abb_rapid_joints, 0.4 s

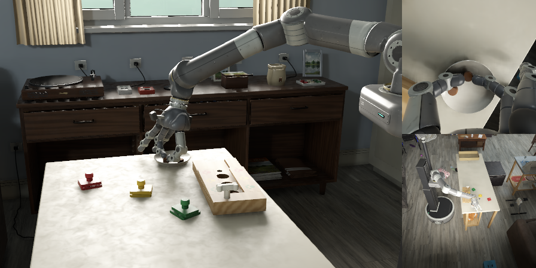R joints 58 81 61 74 132 -59 -104, 718 -244 14, 23 15 -96, 57 -82 1, 14, tips 0 -21 158, 30 113 166, 0 16 160, -30 115 165. Torso joints 780. Base. Camera 676 1216 563, -5 -95 -30, -100 5 0
MoveAbsJ [58.3,81.3,60.8,74.1,132.1,-59.2,-104.2], vmax, fine, tool0;
g_MoveTo 13.9;
Set_thumb [0.0,-21.2,157.7];
Set_index [30.3,113.0,166.3];
Set_middle [0.0,16.1,159.9];
Set_ring [-30.3,115.0,165.3];
Set_torso [779.7];
Set_base [0.0,0.0,0.0];

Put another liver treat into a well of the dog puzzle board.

MoveAbsJ [58.7,79.7,61.3,75.3,132.9,-59.8,-103.2], vmax, fine, tool0;
g_MoveTo 0.0;
Set_thumb [0.0,-18.4,156.6];
Set_index [30.3,110.3,168.0];
Set_middle [0.0,13.2,158.6];
Set_ring [-30.3,107.8,169.7];
